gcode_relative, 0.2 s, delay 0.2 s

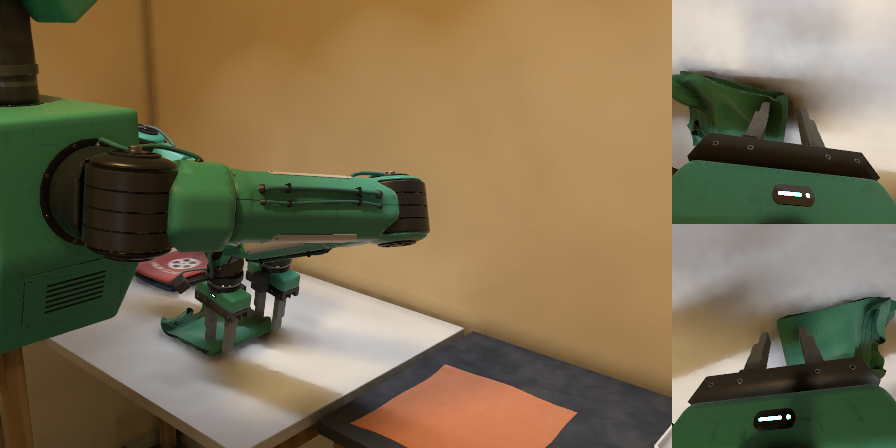R 419 38 35, 0 18 -98, 0 98 18, 42. L 551 43 38, 0 18 -98, 1 -98 -18, 42. Base. Camera -361 -970 631, 71 64 -28, 67 -74 1

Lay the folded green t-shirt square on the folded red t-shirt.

T1 G91 G1 X-0.2 Y1.3 Z-6.6
T2 G91 G1 X0.1 Y0.8 Z-6.3
